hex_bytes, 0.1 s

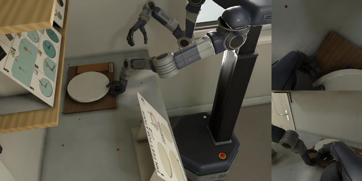R -26 845 1281, 15 72 -68, -91 -16 -37, 63, tips 15 8 124, 21 85 125, 4 85 125, -12 86 121, -28 88 109. L -205 1038 1107, -87 43 22, -42 -90 10, 29, tips 14 -25 124, 21 -69 126, 4 -69 126, -12 -70 122, -28 -70 109. Base. Camera 1088, -4 69 72, 100 5 0

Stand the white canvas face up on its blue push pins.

8008008008008008005868008008008008008008008008008008008008008008008057FE768800800800B5E800800800800800800800800800800800800800800800800800800
